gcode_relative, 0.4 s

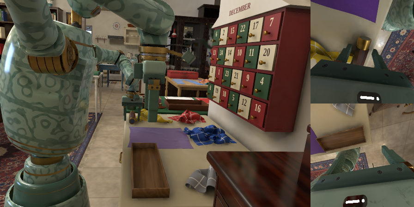R 396 -376 984, 0 1 -100, 0 -100 -1, 110. L 364 265 771, 0 -1 -100, -100 1 0, 62. Base. Camera 342 -908 1118, 12 97 -21, 99 -11 6

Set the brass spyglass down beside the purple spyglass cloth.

T2 G91 G1 X-0.3 Y-0.2 Z-0.3 A0.0 B0.0 C0.0 S21.7
